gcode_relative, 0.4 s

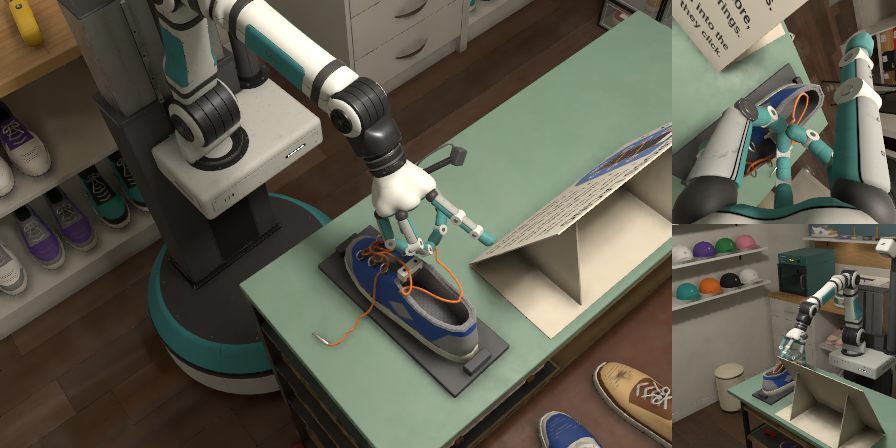R 663 44 160, 61 0 -79, 7 -100 5, 3, tips 0 -8 133, 97 -31 142, 6 7 133, -7 8 133, -102 -33 139. Base. Camera 1087 -420 1114, -48 33 -81, 66 75 -8

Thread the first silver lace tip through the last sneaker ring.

G91 G1 X-1.5 Y-0.4 Z-1.0 A0.7 B-0.7 C-0.5 S0.0
